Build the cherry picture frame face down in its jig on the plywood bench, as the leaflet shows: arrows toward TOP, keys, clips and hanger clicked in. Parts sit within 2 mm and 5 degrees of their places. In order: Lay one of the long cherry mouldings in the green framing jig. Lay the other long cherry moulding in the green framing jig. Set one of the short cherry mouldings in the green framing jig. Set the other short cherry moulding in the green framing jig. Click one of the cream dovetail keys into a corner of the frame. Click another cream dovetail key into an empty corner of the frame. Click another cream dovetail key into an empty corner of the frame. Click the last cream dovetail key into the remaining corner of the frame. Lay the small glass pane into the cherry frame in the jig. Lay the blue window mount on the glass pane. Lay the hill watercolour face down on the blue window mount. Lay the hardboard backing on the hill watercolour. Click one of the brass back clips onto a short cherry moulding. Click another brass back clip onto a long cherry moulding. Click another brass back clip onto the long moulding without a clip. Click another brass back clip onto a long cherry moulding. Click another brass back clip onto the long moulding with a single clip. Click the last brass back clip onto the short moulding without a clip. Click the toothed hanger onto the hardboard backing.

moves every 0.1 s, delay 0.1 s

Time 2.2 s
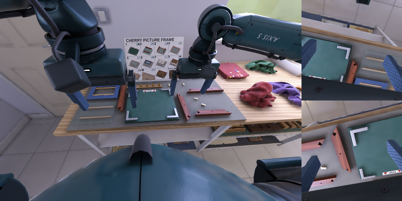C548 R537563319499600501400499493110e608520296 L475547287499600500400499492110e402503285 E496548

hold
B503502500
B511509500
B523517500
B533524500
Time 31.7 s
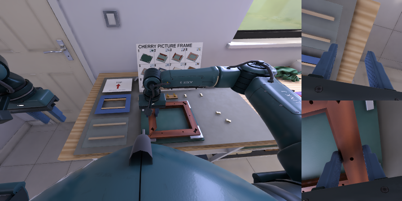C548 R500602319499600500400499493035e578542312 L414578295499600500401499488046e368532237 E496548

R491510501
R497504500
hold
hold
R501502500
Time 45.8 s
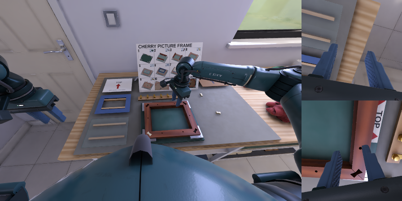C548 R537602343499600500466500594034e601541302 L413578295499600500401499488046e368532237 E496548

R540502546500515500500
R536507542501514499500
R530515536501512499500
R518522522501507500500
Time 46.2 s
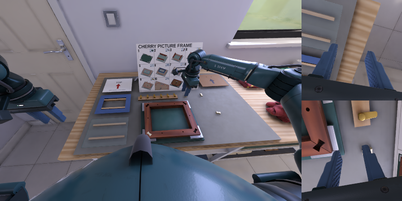C548 R554603362499600500487500599034e600542303 L413578295499600500401499488046e368532237 E496548

R507525509
R501517501
R499506500
hold
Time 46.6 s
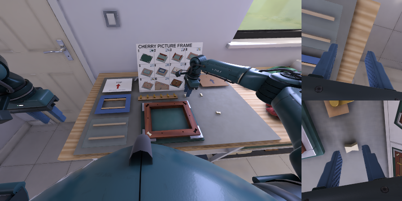C548 R559612368499600500493499600034e598546304 L413578295499600500401499488046e368532237 E496548

hold
hold
R499503500500500500496
R499506500
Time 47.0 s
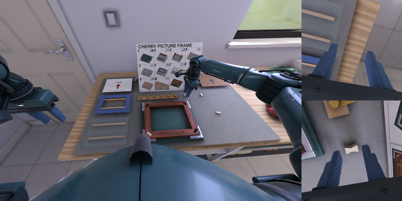C548 R559612368499600501493499600033e598546304 L413578295499600500401499488046e368532237 E496548

R500509499500499500500
R500508500
R500505500
hold
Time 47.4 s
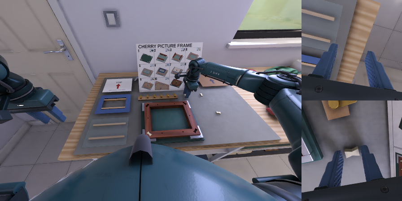C548 R559615368499600501492499600030e597547304 L413578295499600500401499488046e368532237 E496548

R500501500
R500501500500500499470
hold
hold
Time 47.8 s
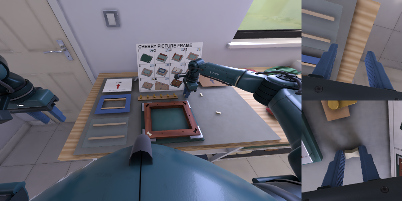C548 R559616368500600501492499600021e597547304 L413578295499600500401499488046e368532237 E496548

hold
R500497500
R500485500
R498472500500501501500
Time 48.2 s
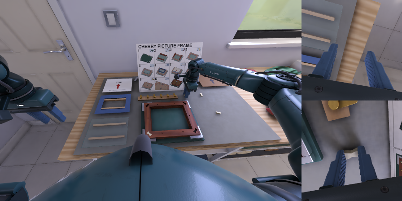C548 R559615368500600501492499600021e597547304 L413578295499600499401499488046e368532237 E496548

R487467495500505501500e501483503
R474472489499509500500
R461483483499514499500
R453494480500517500500
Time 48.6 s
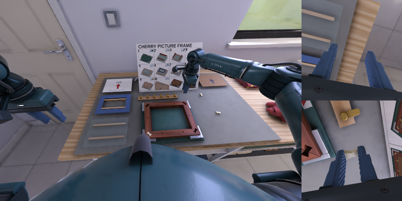C548 R549602364500600500505500600021e596541305 L413578295499600500401499488046e368532237 E496548

R450500479500517500500
R449501479500518501500
R450500479500518500500
R450500479500518500500
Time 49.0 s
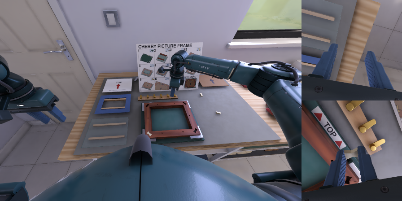C548 R530602356499600501528500596021e590542308 L413578295499600499401499488046e368532237 E496548

R451500479500518500500
R450500479500518501500
R451500479500517501500
R453502480500517500500
